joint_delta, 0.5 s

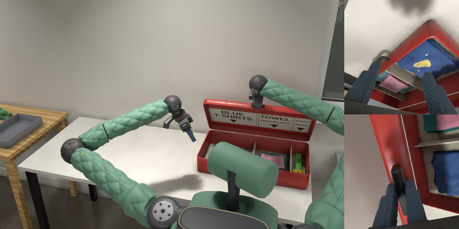R joints 112 26 -85 95 75 -89 -22, 849 10 393, 62 0 -79, -79 -1 -62, 12. L joints 117 72 -93 122 114 -78 -10, 629 304 280, 20 -41 -89, 88 47 -2, 59. Torso joints 457. Base. Camera -812 -110 1146, 84 30 -44, 33 -95 -3

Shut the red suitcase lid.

R496527484595427517574497
